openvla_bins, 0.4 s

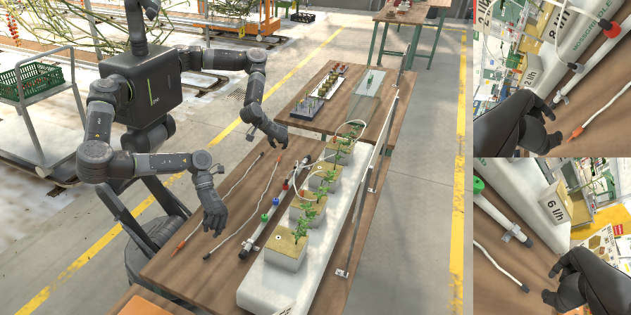R -81 232 1120, -25 94 24, 76 35 -55, 12, tips 15 28 124, 15 66 126, 6 44 74, -10 40 66, -21 39 60. L 183 -47 1543, 16 52 84, -95 -16 28, 11, tips 15 -29 124, 15 -65 125, 6 -44 74, -10 -40 66, -22 -39 60. Base. Camera 917, -1 -83 -56

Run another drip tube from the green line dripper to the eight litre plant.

126 136 132 124 125 130 30 128 128 128 128 128 128 128 128 128 128 128 128 128 128 128 128 131 131 130 128 127 28 128 128 128 128 128 128 128 128 128 128 128 128 128 128 128 128 128 128
